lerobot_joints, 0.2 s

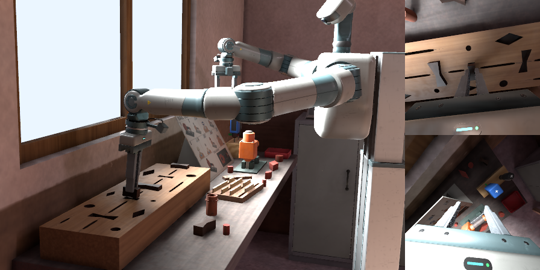R joints 101 75 -85 102 -84 105 -92, 515 -522 290, 0 0 -100, -87 -50 0, 73. L joints 82 55 -84 75 84 -83 11, 698 479 121, 9 -2 -100, 16 99 0, 15. Torso joints 696. Base. Camera 302 1882 528, 13 -98 -17, -99 -14 2
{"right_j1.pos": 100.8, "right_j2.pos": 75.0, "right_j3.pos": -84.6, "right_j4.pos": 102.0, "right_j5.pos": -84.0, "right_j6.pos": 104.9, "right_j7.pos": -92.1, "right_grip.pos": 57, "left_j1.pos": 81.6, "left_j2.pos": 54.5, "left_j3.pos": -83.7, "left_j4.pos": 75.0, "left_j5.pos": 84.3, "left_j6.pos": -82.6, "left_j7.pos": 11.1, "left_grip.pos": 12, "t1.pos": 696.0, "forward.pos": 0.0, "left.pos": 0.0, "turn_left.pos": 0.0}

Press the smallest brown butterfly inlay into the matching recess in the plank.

{"right_j1.pos": 100.8, "right_j2.pos": 75.0, "right_j3.pos": -84.6, "right_j4.pos": 102.0, "right_j5.pos": -84.0, "right_j6.pos": 104.9, "right_j7.pos": -92.1, "right_grip.pos": 57, "left_j1.pos": 81.1, "left_j2.pos": 54.4, "left_j3.pos": -83.9, "left_j4.pos": 74.9, "left_j5.pos": 84.1, "left_j6.pos": -82.5, "left_j7.pos": 11.1, "left_grip.pos": 0, "t1.pos": 696.0, "forward.pos": 0.1, "left.pos": 0.0, "turn_left.pos": 0.0}
